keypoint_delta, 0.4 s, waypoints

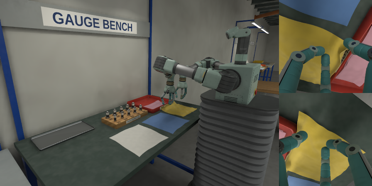R 381 433 1444, 0 100 1, 75 1 -67, 29, tips 0 -47 147, 9 5 147, -9 5 147. L 242 432 1284, 0 100 1, -99 0 -15, 29, tips 0 47 146, 9 -5 147, -9 -5 147. Base. Camera 1372, 0 26 97, 100 0 0

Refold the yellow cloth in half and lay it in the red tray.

R519500475504501496498500502t500499500i500500500m501499500 L515501486507499517496499480t500499500i500500500m501500500
